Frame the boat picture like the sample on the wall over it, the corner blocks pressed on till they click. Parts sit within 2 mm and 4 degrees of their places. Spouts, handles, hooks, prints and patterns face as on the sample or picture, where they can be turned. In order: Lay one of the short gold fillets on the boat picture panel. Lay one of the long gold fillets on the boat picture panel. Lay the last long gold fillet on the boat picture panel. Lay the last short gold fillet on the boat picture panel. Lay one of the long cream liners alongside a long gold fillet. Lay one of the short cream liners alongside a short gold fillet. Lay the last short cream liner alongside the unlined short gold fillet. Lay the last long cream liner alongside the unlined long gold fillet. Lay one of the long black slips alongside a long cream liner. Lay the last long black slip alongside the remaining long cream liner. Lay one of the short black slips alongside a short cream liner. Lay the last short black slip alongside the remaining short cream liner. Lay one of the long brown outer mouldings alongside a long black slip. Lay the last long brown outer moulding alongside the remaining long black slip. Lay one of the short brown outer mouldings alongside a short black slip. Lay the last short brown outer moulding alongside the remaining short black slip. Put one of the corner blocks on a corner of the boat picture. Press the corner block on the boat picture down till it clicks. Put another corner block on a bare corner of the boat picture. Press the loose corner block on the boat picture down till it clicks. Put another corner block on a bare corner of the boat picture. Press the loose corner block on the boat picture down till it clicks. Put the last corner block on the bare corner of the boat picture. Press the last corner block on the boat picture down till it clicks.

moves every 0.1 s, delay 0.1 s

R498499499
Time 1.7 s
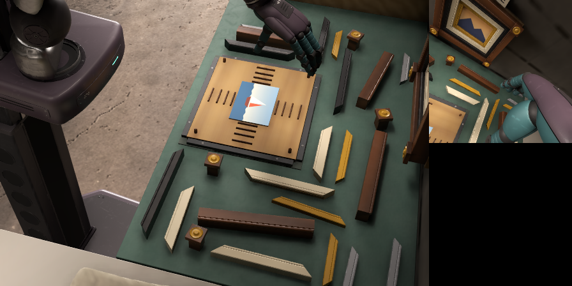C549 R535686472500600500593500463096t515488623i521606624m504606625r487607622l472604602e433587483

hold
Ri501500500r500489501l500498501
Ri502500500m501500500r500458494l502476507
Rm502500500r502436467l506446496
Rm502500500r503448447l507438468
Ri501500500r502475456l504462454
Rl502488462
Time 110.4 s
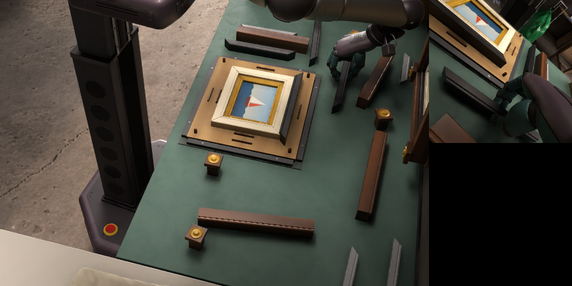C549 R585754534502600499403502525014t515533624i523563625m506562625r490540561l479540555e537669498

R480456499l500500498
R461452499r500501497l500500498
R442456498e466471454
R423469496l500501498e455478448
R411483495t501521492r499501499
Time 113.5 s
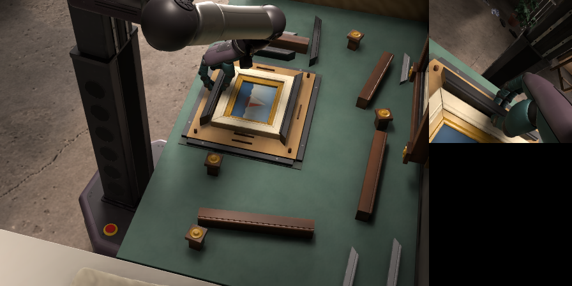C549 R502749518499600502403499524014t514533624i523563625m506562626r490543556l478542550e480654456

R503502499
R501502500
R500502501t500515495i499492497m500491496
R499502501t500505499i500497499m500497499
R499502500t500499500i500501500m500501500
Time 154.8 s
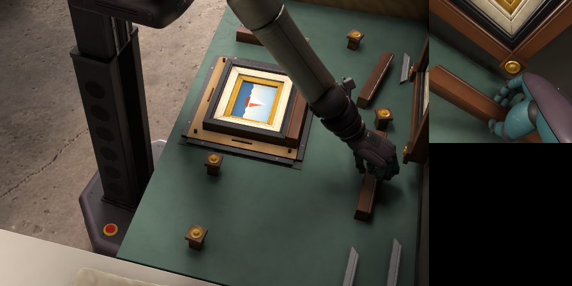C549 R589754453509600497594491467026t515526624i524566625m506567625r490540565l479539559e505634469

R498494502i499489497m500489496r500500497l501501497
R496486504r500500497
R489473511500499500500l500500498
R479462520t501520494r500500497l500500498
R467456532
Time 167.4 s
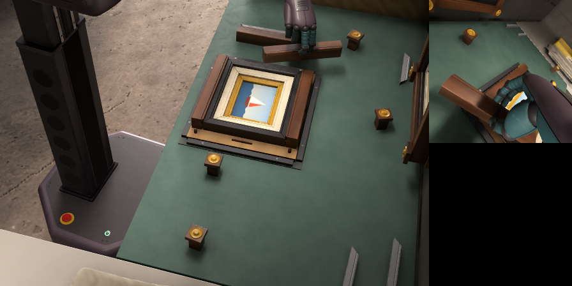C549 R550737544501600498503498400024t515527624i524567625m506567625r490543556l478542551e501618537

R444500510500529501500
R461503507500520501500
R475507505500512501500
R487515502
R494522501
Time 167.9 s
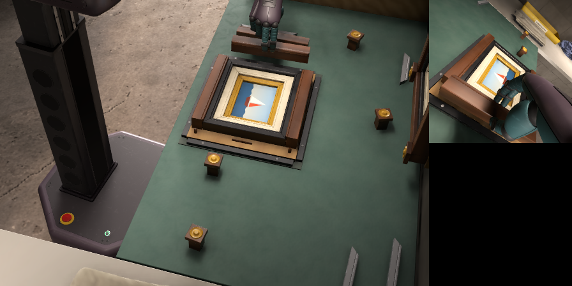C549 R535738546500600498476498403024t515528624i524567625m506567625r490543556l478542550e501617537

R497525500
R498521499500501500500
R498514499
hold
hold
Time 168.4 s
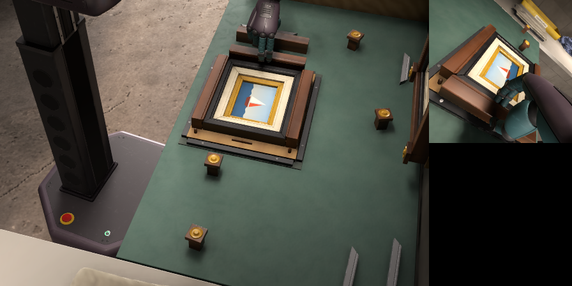C549 R534746547500600498474498403024t515528624i524567625m506567625r490543556l478542550e504623538

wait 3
R499499497
R498499495
R497500492
R497500492
R497500494499499500500
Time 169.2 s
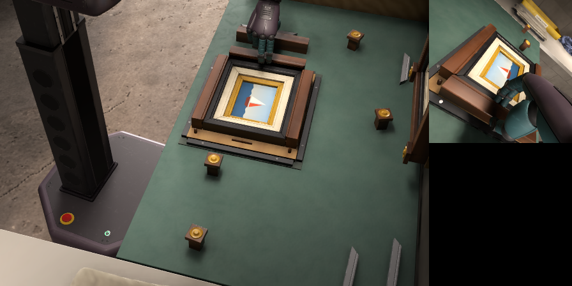C549 R534747545500600498474498403024t515528624i524567625m506567625r490543556l478542550e504623537

R497500496
R498502498
R498504499t500516496i499492498m500492498
R499504499t500505499i500497499m500497499
R499503499t500499500i500501500m500501500
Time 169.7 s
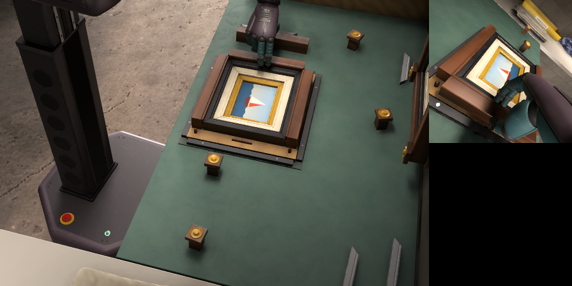C549 R533748544500600497475497403025t515527624i524567625m506567625r490543556l478542550e504624537

Rt500497500i500503500m500503500
R498499499t500496500i500505500m500505500
R499494500t500495500i500506500m500506500r500498504l500499504
R499487502i500504500m500506500r500499504l500499503
R501480511501501499500t500498500i500501500m500502500r500498507l501498506
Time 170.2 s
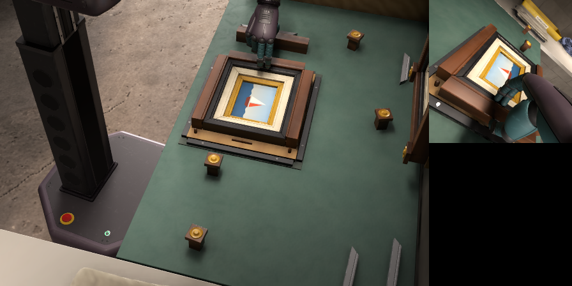C549 R533748544500600497475497403036t515522624i524573625m506573625r490542558l478541552e504624537

R503477521t500498500i500501500m500501500r500500504l500499502
R507483538502501500500r500500503l500500502
R511490552503501500500r500500502l500500502
R513497561503501500500r500500502
R513501562503501500500r500500502
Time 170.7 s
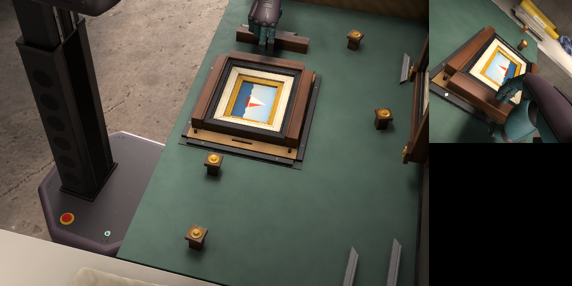C549 R536742557500600499474499403040t515519624i524574625m506575625r490541564l478540557e505623544

R510508553502501500500r500500502l501500502
R507514540502501500500r500499501
R504518524r500499501
R502517512l500499501
hold
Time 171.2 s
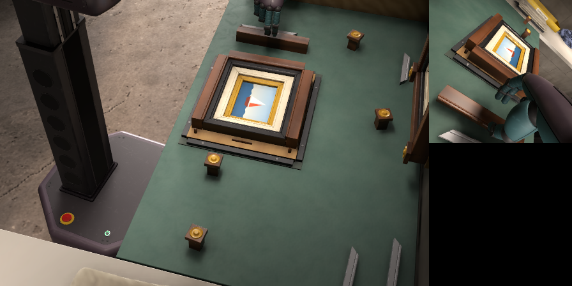C549 R540746575500600502473501404040t515519624i524574625m506575625r490540566l479540559e508631553

R499505501
hold
hold
hold
R498506499
R498511499
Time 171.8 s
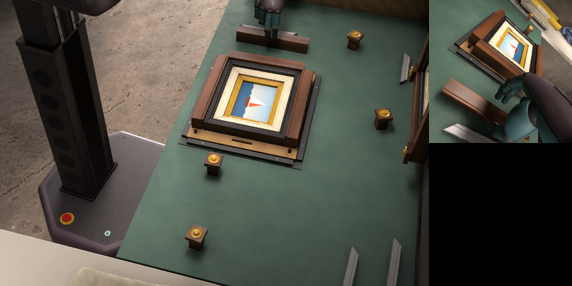C549 R540748575500600502473502404040t515519624i524574625m506575625r490540566l478539560e508632553

R498515499
R499513499
R499509499
Rt500505500i500495500m500495500
hold
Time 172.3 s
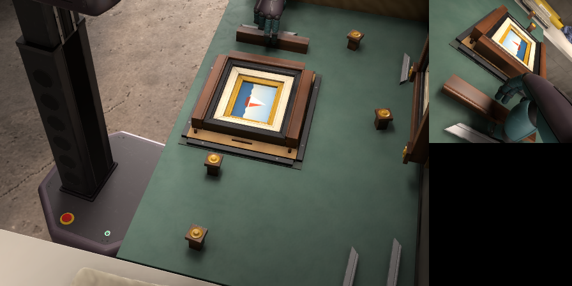C549 R540753575500600502473502404040t515519624i524574625m506575625r490540566l478539560e509636554

Rt500505500
Rt500504500i500495500m500495500
Rt500504500i500495500m500495500
Rt500504500m500495500
Rt500504499i500499499m500499499
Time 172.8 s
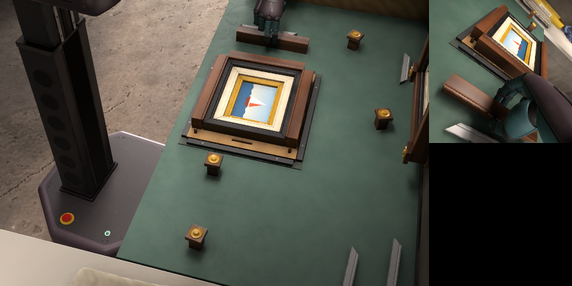C549 R540753575500600502473502404028t515525625i524568625m506568625r490540566l478539560e509636554

Rt501513497i499496499m500496498r500500498l501501498
Rt502521494i499492498m500492497r500500497
Rt502521493i499490497m500491496l501500497
R499497500t502521494i499488497m499489496r500500497l501500497
R499490500r500500497
R498480499r500500497l500500498
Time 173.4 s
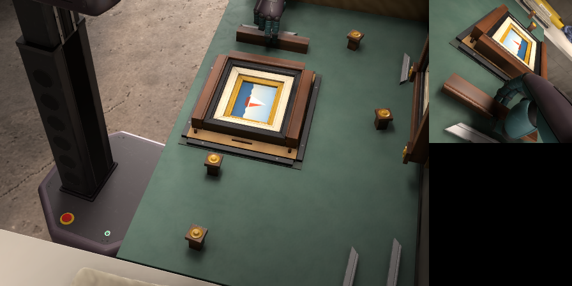C549 R540753575500600502473502404025t515527624i524567625m506567625r490540563l479539557e509636554

R497465495i498489497r500500497l500500498
R496452488e487461488
R493445476r500501497l500501498
R489445462
R485457446
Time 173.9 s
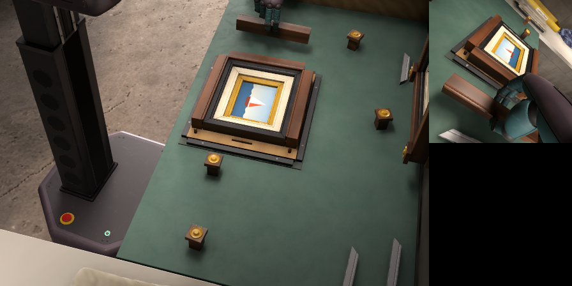C549 R539740572500600502473502404025t515527624i523567625m506567625r490540559l479540554e506625550

R482470432r499501498l500501498
R480484424
R478492420500499500500
R478497419r500502499l500501499
R477499419
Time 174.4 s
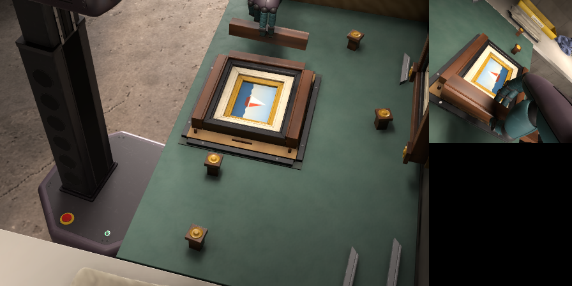C549 R533728547500600502473502404025t515527624i523567625m506567625r490541556l478541551e496610534

R478499419
R478499419499500500500
R478499418
R477499418
R477499419
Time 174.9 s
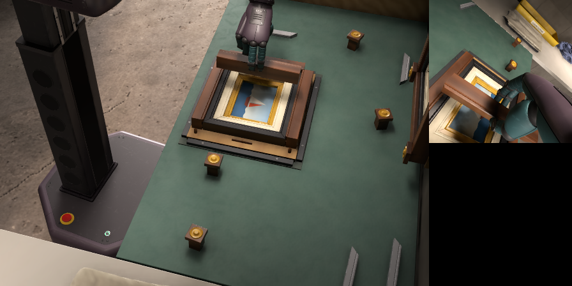C549 R525728514500600502473502404025t515527624i523567625m506567625r490543556l478542551e485604519

R478499421
R480498429500499500500
R483499439
R487501455
R491506470
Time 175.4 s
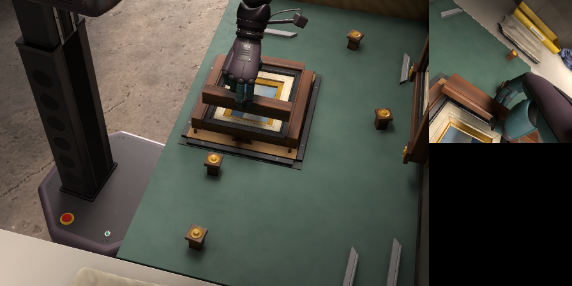C549 R518728484500600502474502403025t515527624i523567625m506567625r490543556l478542551e475602507

R495516484
R498527494
R499536498
R498540500
R499536501
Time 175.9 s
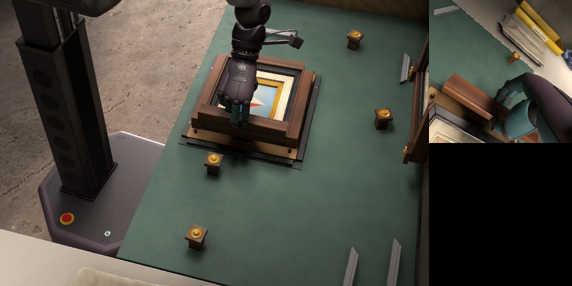C549 R516736476500600502474502403025t515527624i523567625m506567625r490543556l478542551e476607502

R499529501t501521494m500490497
R499517501
R499508500
hold
hold
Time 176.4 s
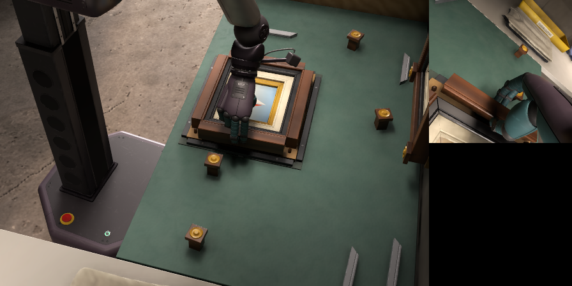C549 R516747476500600502474502403025t514527624i523567625m506567625r490543556l478542551e482615501

hold
hold
hold
R499499501
R499500502
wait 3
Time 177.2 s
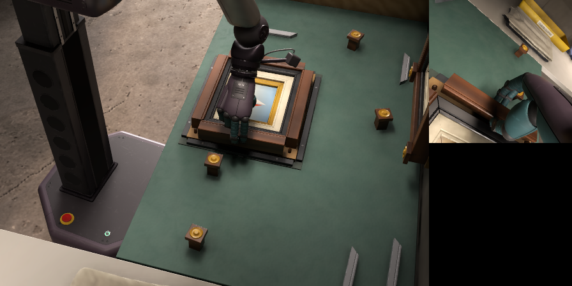C549 R516747477500600502474502403025t514527624i523567625m506567625r490543556l478542551e482615501

R499499500
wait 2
R500499502499500500500
R501500505498501500500
R501501507
R501502508499501501500
R501502506
hold
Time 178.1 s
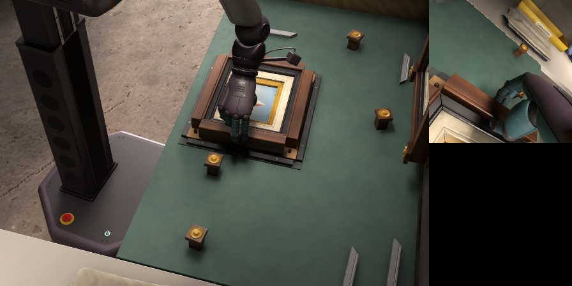C549 R516748478499600500473500404025t514527624i523567625m506567625r490543556l478542551e484616502

R500502502
R499502501t502516496i499492498m500492497
Rt500505499i500497499m500497499
R499501500t500499500i500501500m500501500
Rt500497500i500503500m500503500
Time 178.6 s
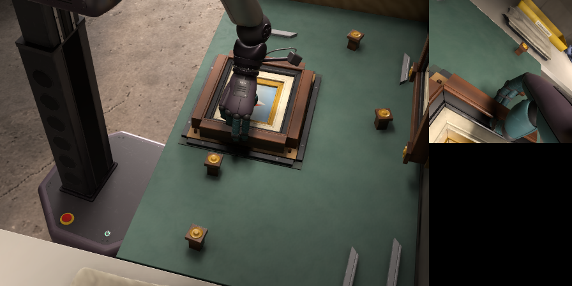C549 R517748479499600501473500404026t514526624i524567625m506567626r490543556l478542551e484617502

R499500500t500495500i500505500m500505500
R499494500t500493500i500506500m500506500r500498504l500498504
R498486498t501493500i500504500m500504500r500499504l500499503
R495476491t501497500i500501500m500501500r500498507l501498506
R491472481499501500500t501496500i500504500m500503500r500500504
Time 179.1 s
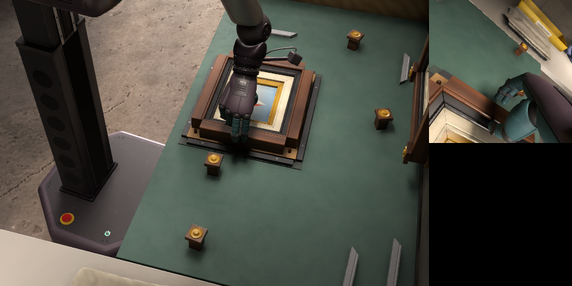C549 R517746479499600501473500404040t515519624i524574625m506574626r490542559l478541554e482614502

R485477465499502500500r500500504l500500503
R480485449500503500500i500503500r500500502l500500502
R475493435500504499500t500499500r500500502l500500502
R472497427500504499500
R469499422500505499500r500499501
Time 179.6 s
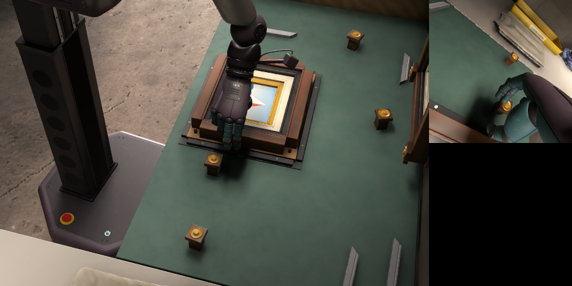C549 R511739465499600500471500404046t515516624i524577625m506577626r490541564l478540558e475610498

R469499421499505500500r500499501
R468499420499505500500l501499501
R469499421499504500500r500500501
R470500425499504500500
R473501432499504499500
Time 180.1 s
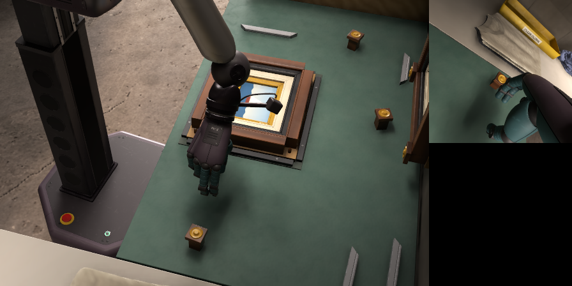C549 R499739430499600500464500407046t515516624i524577625m506577626r490540566l479539560e462617484

R478507446
R483512460
R489516476500501500500
R494515488
R498510497
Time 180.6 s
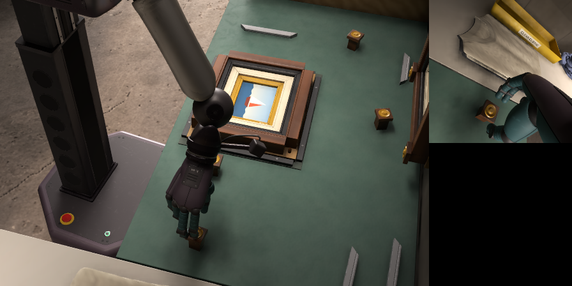C549 R492743411500600500461500408046t515516624i524577625m506577626r490540566l479539560e458624478

hold
hold
hold
hold
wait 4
R500505502499501500500
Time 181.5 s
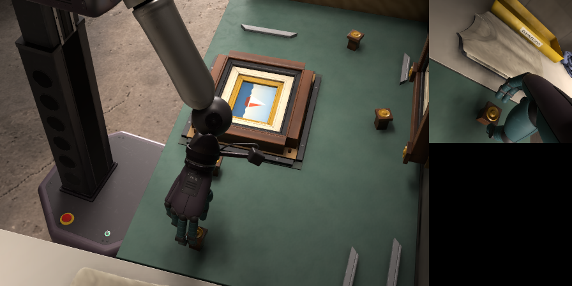C549 R491745410500600500461500408046t515516624i524577625m506577626r490540566l479539560e458627477

R500511503
R500514503
R500513502500501499500t500505500i500495500m500494500
R499508501
R499504501t500505500i500495500m500494500
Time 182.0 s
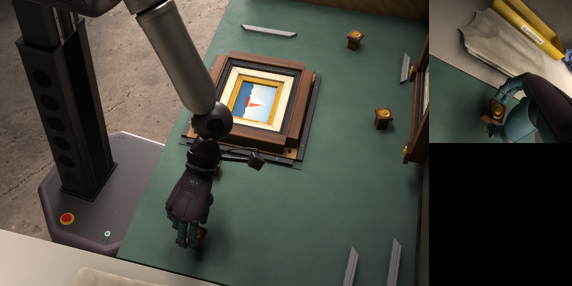C549 R492750411500600500460500409039t515519624i524573625m506573626r490540566l479539560e459630477

Rt500504500i500495500m500494500
Rt500504500i500495500m500494500
Rt500499500i500495500m500499499
Rt500504499i500498499m500497498
Rt501513497i499495498m500494497r500500498l500501498
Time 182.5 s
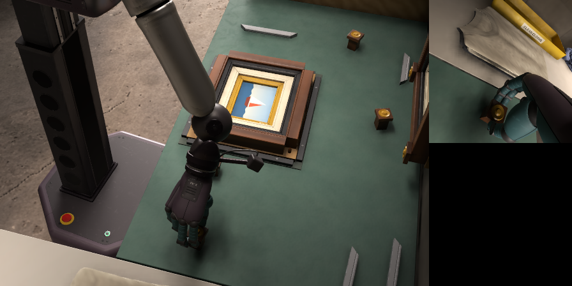C549 R491750410501600500459500409034t515520625i524569626m506569626r490540566l479539560e459630476

Rt501522495i499493498m500490497r500500497l501500497
Rt502523494i499491498m500489497
R499498501i499490498r500500497l501500497
R499491501t501521495r500500497
R498483503t501520495m499488496l500500497
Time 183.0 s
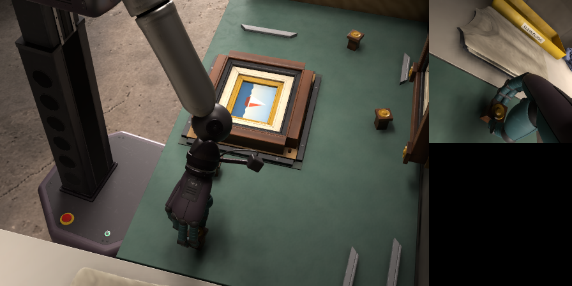C549 R491750411501600500459500409031t515523624i524569625m507569626r490540562l479539556e459630477

R494475511r500500497l500500498
R488471521500499500500
R481476538500498500500r500501497l500501498
R475484552500497500500
R472492565500496500500
